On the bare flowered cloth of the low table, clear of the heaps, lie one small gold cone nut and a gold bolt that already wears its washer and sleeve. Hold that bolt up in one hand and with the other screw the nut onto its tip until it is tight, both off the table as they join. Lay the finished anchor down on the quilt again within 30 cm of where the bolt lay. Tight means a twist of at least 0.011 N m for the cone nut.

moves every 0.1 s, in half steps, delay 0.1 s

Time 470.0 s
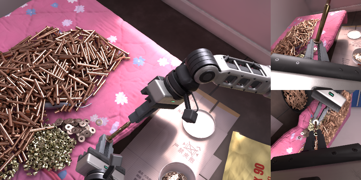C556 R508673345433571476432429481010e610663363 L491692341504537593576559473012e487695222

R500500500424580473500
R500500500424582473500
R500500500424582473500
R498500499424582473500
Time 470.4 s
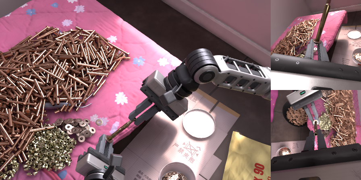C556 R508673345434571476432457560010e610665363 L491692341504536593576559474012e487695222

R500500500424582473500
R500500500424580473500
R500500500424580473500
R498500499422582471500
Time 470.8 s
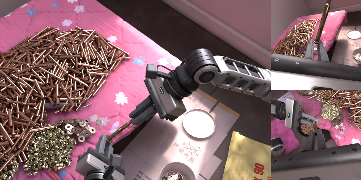C556 R508673345434571476481515597009e609667362 L491692341504537593576559474012e487695222

R498500499424582473500
R500500500424582473500e501502498
R500500500424582473500
R500500500424580473500
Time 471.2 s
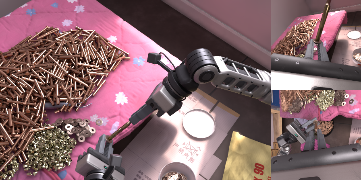C556 R508673345434571476543563565009e608668361 L491692341504536593576559474012e487695222

R500500500424580473500
R498500499424582473500
R498500499424582473500
R500500500424582473500
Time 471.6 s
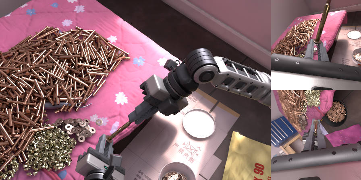C556 R508673345434571476574565487009e607670361 L491692341504536593576559474012e487695222

R500500500424582473500
R498500499429576476500
R498500499454546485500
R500500500485516494510
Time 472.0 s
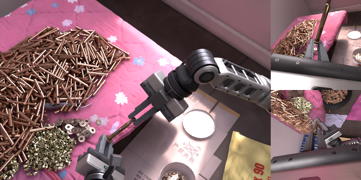C556 R508673345433570476556527422009e606672359 L491692341504536593576559474012e487695222

R500500500
R500500500500500500500
hold
R500500500505494503500
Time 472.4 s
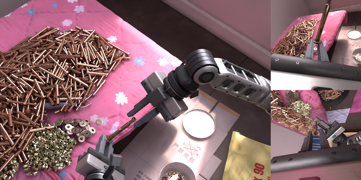C556 R508673345434571476554523419019e606672359 L491692341504537593576559474012e487695222

R500500500532466513500
R500500500561436521500
R500500500575422526500
R500500500576418527500
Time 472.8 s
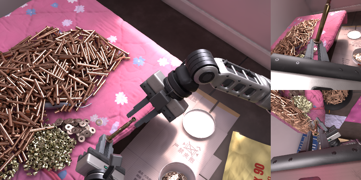C556 R508673345433571476571551452019e607670360 L491692341504537593576559474012e487695222

R500500500575418529500
R500500500575418529500
R500500500578418529500
R500500500578418529500
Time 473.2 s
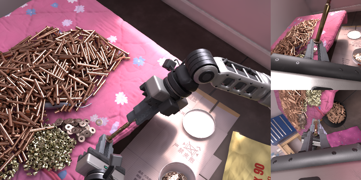C556 R508673345434570475562571534020e608669361 L491692341504537593576559474012e487695222

R500500500576418527500
R500500500576420527500
R500500500576420527500
R500500500576418527500
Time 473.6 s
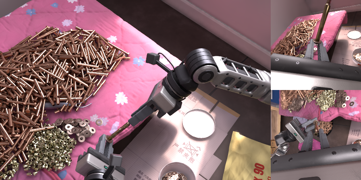C556 R508673345434571476509540591020e608667362 L491692341504537593576559474012e487695222

R500500500576418527500e508486506
R500500500577418530500
R502500501577418530500
R500500500576418527500
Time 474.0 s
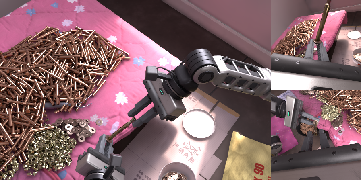C556 R508673345434571476449480584020e610665363 L491692341504536593576559474012e488695222

R500498500576420527500
R500500500576420527500
R500500500578418529500
R500500500578418529500
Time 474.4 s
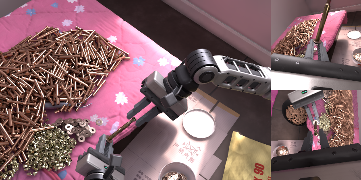C556 R508673345434571476425436516020e610664363 L491692341504537593576559474012e487695222

R500500500576418527500
R500500500576418527500
R500500500575418529500
R500500500571424528500
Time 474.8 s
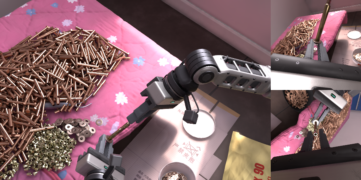C556 R508673345434571476455437437020e610663363 L491692341504537593576559474012e487695222

R500500500544454517500
R500500500517484504500
hold
hold
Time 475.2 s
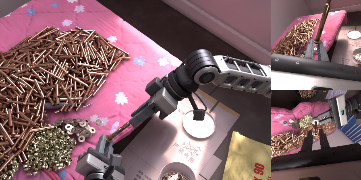C556 R508673345434571476483455413019e611662363 L491692341504537593576559474012e487695222

R502500501499500502480
R502498501494506498500
R502498501468534487500
R500498500439564479500
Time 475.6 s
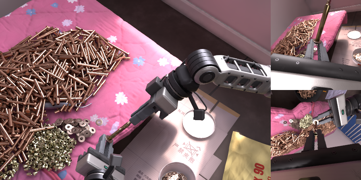C556 R508673345434571476477451416010e611662363 L491692341504536593576559474012e488695222

R502500501425580474500
R500500500424582473500
R500500500424582473500
R500498500422582471500e499498502
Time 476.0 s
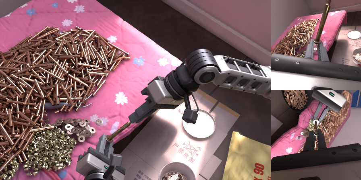C556 R508673345433571476432429480009e610664363 L491692341504536593576559474012e487695222

R500498500422582471500
R500498500424580473500
R502500501424580473500
R500500500424582473500
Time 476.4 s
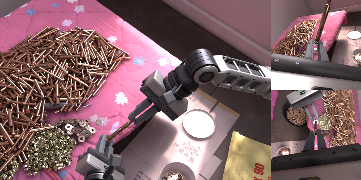C556 R508673345434571476432457559009e610664363 L491692341504536593576559474012e487695222

R500500500424582473500
R500498500424582473500
R500500500422582471500
R500500500422582471500
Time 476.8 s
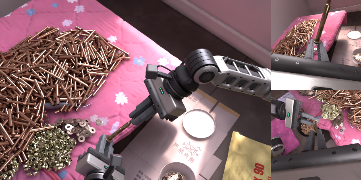C556 R508673345434571476481515597009e609666362 L491692341504536593576559474012e487695222

R500500500424582473500
R500498500424582473500
R500498500424580473500
R500500500424580473500
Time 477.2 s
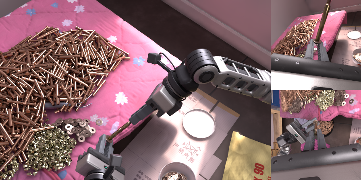C556 R508673345434571476543563565009e608668361 L491692341504536593576559474012e487695222

R500500500424582473500
R500500500422582471500
R500498500422582471500e501504498
R500500500424582473500
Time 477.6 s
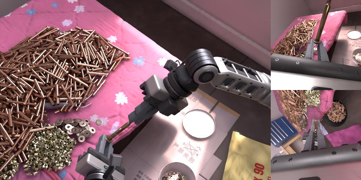C556 R508673345434571475575565486009e607669361 L491692341504536593576559474012e487695222

R500500500424582473500
R500500500428576473500
R500498500456548483500
R500498500485516494510
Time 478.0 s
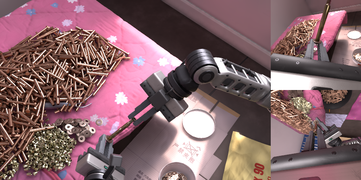C556 R508673345434571475556525421009e607671360 L491692341504536593576559474012e487695222

hold
R500500500502500501500
hold
hold
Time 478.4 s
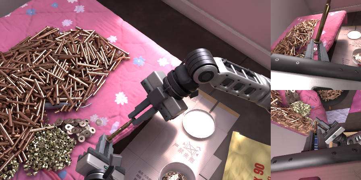C556 R508673345434571476554523419009e607671360 L491692341504536593576559474012e487695222

hold
hold
hold
R500500500503494502500
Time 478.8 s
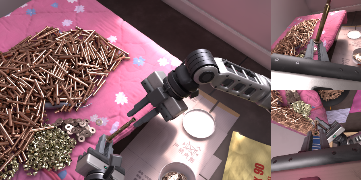C556 R508673345433571476554523419019e607671360 L491693341504537593576559474012e487695222

R500500500531466512500
R500500500561436521500
R501500498573422528500
R500500500577418530500
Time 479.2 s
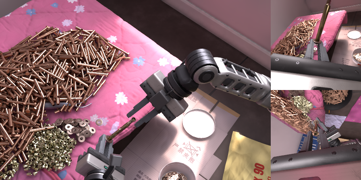C556 R508673345434571476571550451019e607670360 L491692341504537593576559474012e487695222

R500500500578418529500
R500500500576420527500
R500500500576418527500
R500500500576418527500
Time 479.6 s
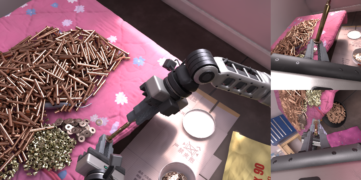C556 R508673345433571476563571533019e608668361 L491692341504537593576559474012e487695222

R500500500576418527500
R500500500578418529500
R500500500577418530500
R500500500575418529500
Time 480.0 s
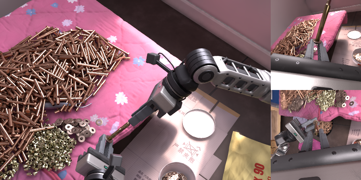C556 R508673345434571476509540591019e609667362 L491692341504537593576559474012e487695222

R502500501576420527500
R502500501576420527500
R500500500578418529500
R500500500578418529500e507488505
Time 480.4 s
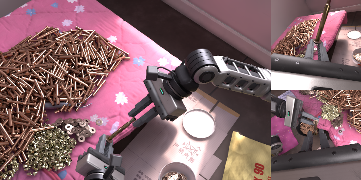C556 R508673345434571476449481584019e609665362 L491692341504537593576559474012e487695222

R500500500576418527500
R500500500576420527500
R500500500575420529500
R500498500575418529500
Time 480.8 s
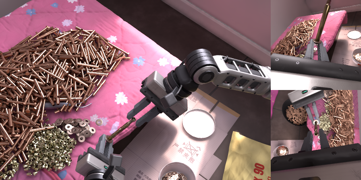C556 R508673345434571476425436517019e610663363 L491692341504537593576559474012e487695222

R499500502578418529500
R500500500578418529500
R500500500576418527500
R500500500570424525500
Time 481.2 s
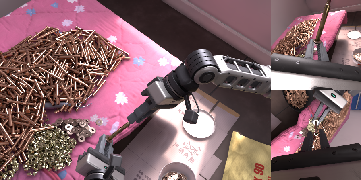C556 R508673345434571476455437437019e611662363 L491692341504537593576559474012e487695222

R500500500544454517500
R500500500515484506500
hold
R500500500500500500500
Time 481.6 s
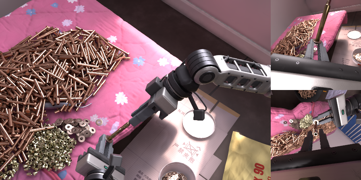C556 R508673345434571476482454413019e611662364 L491692341504537593576559474012e487695222

R500498500500500500480
hold
hold
hold
